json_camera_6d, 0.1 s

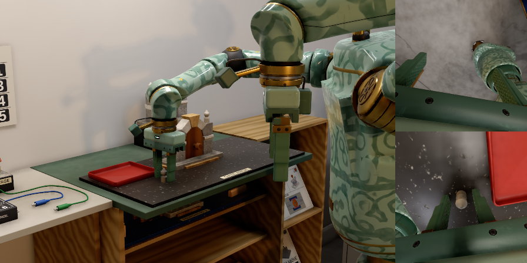R -87 115 1432, -1 97 23, -72 -16 67, 37. L 124 46 841, 0 97 23, 8 -23 97, 110. Base. Camera 468, 0 -97 -23
{"right": {"position": [-0.087, 0.115, 1.432], "rotation": [-0.693, 0.160, -0.703, -0.721, -0.161, 0.674], "gripper": 0.037}, "left": {"position": [0.124, 0.046, 0.841], "rotation": [-0.997, -0.016, 0.079, 0.081, -0.230, 0.970], "gripper": 0.110}, "base": [0.000, 0.000, 0.000]}

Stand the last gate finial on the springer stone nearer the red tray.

{"right": {"position": [-0.088, 0.114, 1.431], "rotation": [-0.693, 0.159, -0.703, -0.721, -0.161, 0.674], "gripper": 0.009}, "left": {"position": [0.124, 0.046, 0.841], "rotation": [-0.997, -0.016, 0.079, 0.081, -0.230, 0.970], "gripper": 0.110}, "base": [0.000, 0.000, 0.000]}
